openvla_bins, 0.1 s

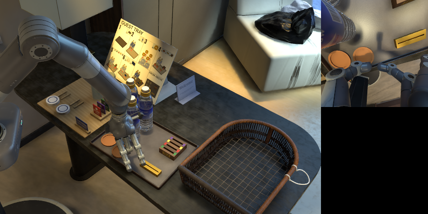R -155 172 1485, 1 78 62, 49 54 -68, 13, tips 0 -19 157, 30 122 159, 0 17 160, -30 123 159. Base. Camera 1934, 2 -75 -66

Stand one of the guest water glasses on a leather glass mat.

128 126 126 128 128 128 22 128 128 128 128 128 128 128 128 128 128 129 128 128 128 128
